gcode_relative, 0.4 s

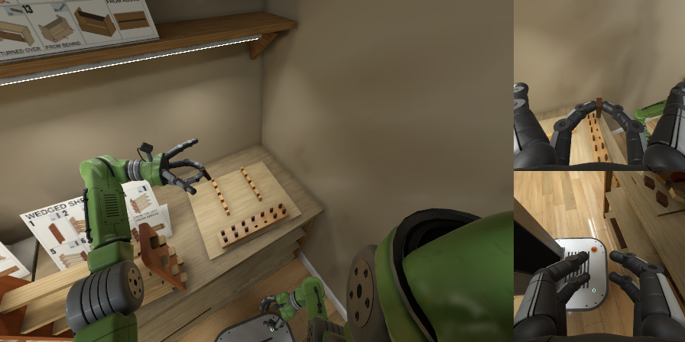R 183 -96 643, 0 71 -71, 100 0 0, 30, tips 18 -23 146, 18 23 146, -18 23 146, -18 -23 146. L 532 11 1239, -13 -98 -12, -99 14 0, 126, tips 18 102 130, 18 -101 130, -18 -10 146, -18 10 146. Base. Head -18 48. Camera 108 -31 1656, 64 -20 -74, -31 -95 0

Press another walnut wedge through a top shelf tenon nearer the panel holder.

T1 G91 G1 X0.0 Y0.4 Z0.1 A0.0 B0.0 C0.0 S29.6
T2 G91 G1 X-0.2 Y0.6 Z0.1
M100 (base) -10.7 76.3 2.3
